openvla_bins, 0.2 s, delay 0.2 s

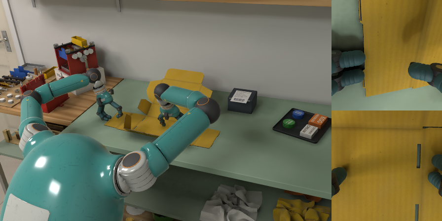R 43 68 1737, 24 62 75, 92 11 -38, 101, tips 0 -58 146, 12 61 146, -12 59 147. L -253 41 1846, 37 87 32, 82 -14 -56, 46, tips 0 32 129, 12 -30 131, -12 -32 131. Base. Camera 942, -7 -87 -49

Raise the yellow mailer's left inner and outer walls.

128 128 128 128 128 128 208 128 127 128 128 128 128 128 129 128 133 111 115 117 138 108 91 128 128 128 128 128 127 128 130 127 128 128 128
